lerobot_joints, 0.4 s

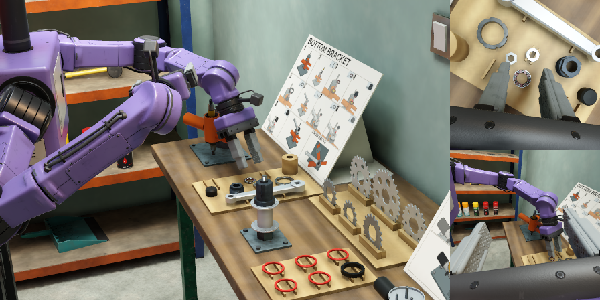R joints 145 111 62 116 9 -92 132, 362 -306 1215, 16 99 -7, 95 -13 29, 94. L joints 82 17 95 85 56 75 -11, 562 -76 924, 25 -40 -88, -85 -53 -1, 40. Torso joints 727. Camera 288 -1708 1645, 12 92 -38, 99 -15 -4
{"right_j1.pos": 145.0, "right_j2.pos": 111.1, "right_j3.pos": 61.6, "right_j4.pos": 116.4, "right_j5.pos": 9.2, "right_j6.pos": -91.6, "right_j7.pos": 131.7, "right_grip.pos": 100, "left_j1.pos": 81.8, "left_j2.pos": 17.3, "left_j3.pos": 94.6, "left_j4.pos": 85.0, "left_j5.pos": 56.0, "left_j6.pos": 75.1, "left_j7.pos": -11.1, "left_grip.pos": 42, "t1.pos": 727.3}

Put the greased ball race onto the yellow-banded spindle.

{"right_j1.pos": 145.0, "right_j2.pos": 111.1, "right_j3.pos": 61.7, "right_j4.pos": 116.5, "right_j5.pos": 9.2, "right_j6.pos": -91.6, "right_j7.pos": 131.7, "right_grip.pos": 100, "left_j1.pos": 78.7, "left_j2.pos": 16.0, "left_j3.pos": 93.2, "left_j4.pos": 82.5, "left_j5.pos": 54.8, "left_j6.pos": 71.6, "left_j7.pos": -10.5, "left_grip.pos": 42, "t1.pos": 727.3}
